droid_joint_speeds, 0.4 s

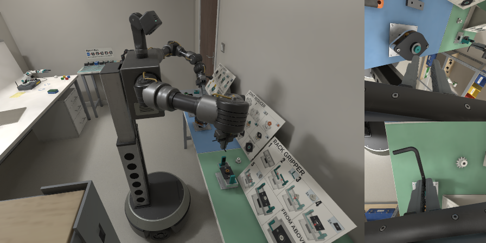R joints 96 50 -111 122 -67 -2 59, 423 -291 153, -2 13 -99, 98 20 0, 4. L joints 91 64 -106 117 -40 20 -32, 445 232 220, 1 -71 -71, -1 -71 71, 22. Torso joints 804. Base. Camera 120 -1013 818, 10 83 -55, 99 -15 -4

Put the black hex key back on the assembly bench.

[0.15, 0.52, -0.22, -0.18, -0.12, -0.07, -0.89, 1.00, 0.00, 0.00, 0.00, 0.00, 0.00, -0.01, 0.00, 0.80, 0.002, 0.000, 0.000, 0.000]
